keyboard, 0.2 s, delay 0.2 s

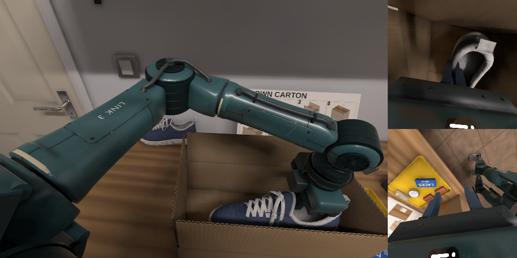R 468 371 42, -18 98 10, -46 1 -89, 55. L 237 387 219, 2 99 13, -9 13 -99, 5. Base. Head 27 38. Camera 553, 0 62 79, 100 0 0

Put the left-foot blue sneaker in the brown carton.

L> d3 f27 s1 x5
